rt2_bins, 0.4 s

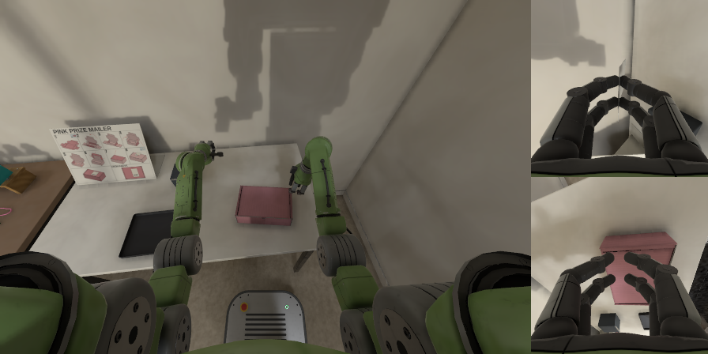R 550 -129 160, 10 17 -98, -99 14 -8, 13, tips 19 -14 146, 18 15 147, -18 15 147, -18 -14 147. L 745 273 201, 85 3 -52, -52 -2 -85, 0, tips 19 5 146, 18 -7 146, -18 -7 147, -18 5 146. Base. Head 0 52. Camera 110 1 799, 61 0 -79, 0 -100 0

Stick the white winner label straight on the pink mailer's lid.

0 128 128 128 128 128 128 228 128 128 128 128 128 128 128 128 128 128 128 128 100 67 129 128 130 122 254 128 128 128 128 128 128 128 128 128 128 128 128 128 128 128 128 128
